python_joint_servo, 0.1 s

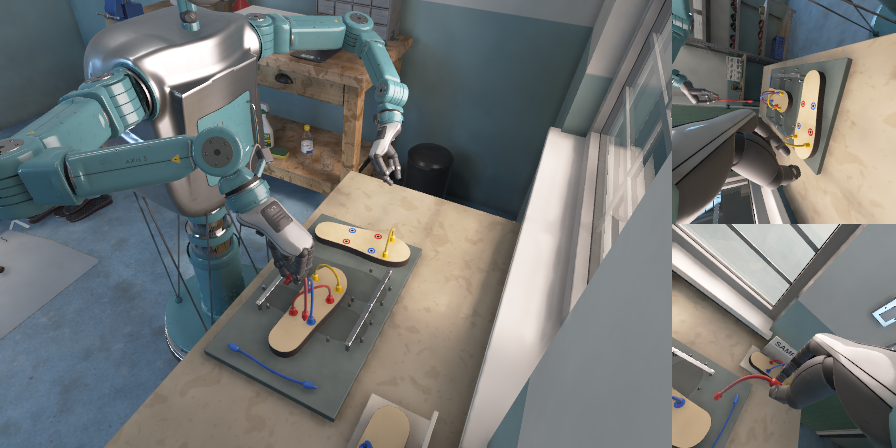R joints 113 67 -95 106 71 -72 50, 545 -358 308, 0 1 -100, 99 -15 -1, 1, tips 15 35 124, 16 58 126, 7 45 64. L joints 94 57 -102 105 106 -31 -82, 527 177 166, 56 -9 -82, 23 97 5, 9, tips 15 -30 124, 15 -64 126, 6 -44 75. Torso joints 295. Base. Camera 806 -745 817, -33 68 -65, 89 46 3
right.servo_j([1.965, 1.178, -1.662, 1.847, 1.231, -1.250, 0.871])
right.gripper.move(0.001)
right.move_thumb(0.015, 0.035, 0.124)
right.move_index(0.016, 0.058, 0.126)
right.move_middle(0.007, 0.045, 0.064)
left.servo_j([1.632, 0.993, -1.789, 1.828, 1.852, -0.548, -1.425])
left.gripper.move(0.009)
left.move_thumb(0.015, -0.030, 0.124)
left.move_index(0.015, -0.064, 0.126)
left.move_middle(0.006, -0.044, 0.075)
torso.move(0.295)
base.move(0.000, 0.000, 0.000)

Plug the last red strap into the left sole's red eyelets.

right.servo_j([1.976, 1.141, -1.670, 1.862, 1.226, -1.268, 0.921])
right.gripper.move(0.000)
right.move_thumb(0.016, 0.043, 0.122)
right.move_index(0.017, 0.050, 0.123)
left.servo_j([1.622, 0.991, -1.788, 1.820, 1.857, -0.543, -1.435])
left.move_thumb(0.015, -0.029, 0.124)
torso.move(0.298)
